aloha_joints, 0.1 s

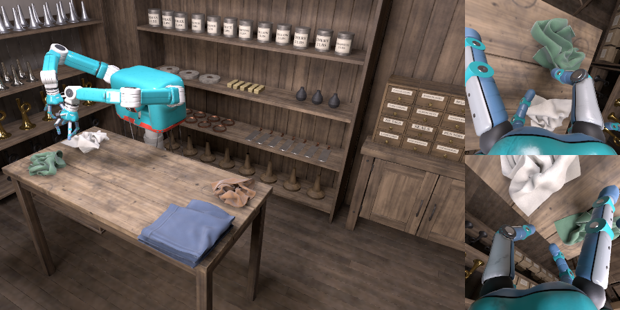R joints 116 59 -101 98 117 -79 44, 472 -204 997, -1 -1 -100, 98 18 -1, 35, tips 0 -24 123, 93 0 111, 0 24 123, -96 0 108. L joints 106 29 -81 79 -91 73 51, 552 -9 983, 34 -14 -93, 85 -36 37, 41, tips 0 27 123, 96 0 108, 0 -27 124, -97 0 108. Torso joints 369. Base. Camera 1315 1551 1774, -71 -50 -50, -59 81 3
[1.846, 0.510, -1.420, 1.379, -1.583, 1.269, 0.883, 0.32, 0.000, 0.027, 0.123, 0.096, 0.000, 0.108, 0.000, -0.027, 0.124, -0.097, 0.000, 0.108, 2.029, 1.029, -1.762, 1.708, 2.049, -1.376, 0.776, 0.28, 0.000, -0.024, 0.123, 0.093, 0.000, 0.111, 0.000, 0.024, 0.123, -0.096, 0.000, 0.108, 0.369, 0.000, 0.000, 0.000]

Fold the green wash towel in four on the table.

[1.813, 0.399, -1.438, 1.226, -1.628, 1.203, 0.817, 0.32, 0.000, 0.027, 0.123, 0.097, 0.000, 0.108, 0.000, -0.027, 0.124, -0.096, 0.000, 0.109, 2.010, 1.058, -1.786, 1.716, 2.025, -1.350, 0.781, 0.28, 0.000, -0.024, 0.123, 0.095, 0.000, 0.109, 0.000, 0.025, 0.124, -0.096, 0.000, 0.108, 0.369, 0.000, 0.000, 0.000]
